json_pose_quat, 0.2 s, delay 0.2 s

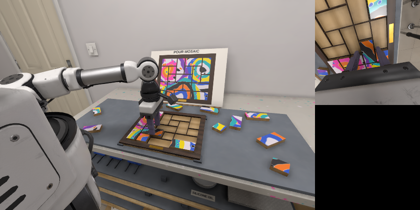R 601 3 54, -1 0 -100, -100 -1 1, 48. Base. Camera 194 -193 389, 81 35 -47, 35 -93 -9
{"arm": {"position": [0.601, 0.003, 0.054], "rotation": [0.002, 0.712, -0.702, -0.002], "gripper": 0.048}, "base": [0.000, 0.000, 0.000]}

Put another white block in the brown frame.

{"arm": {"position": [0.621, 0.081, 0.069], "rotation": [0.002, 0.655, -0.756, -0.002]}}
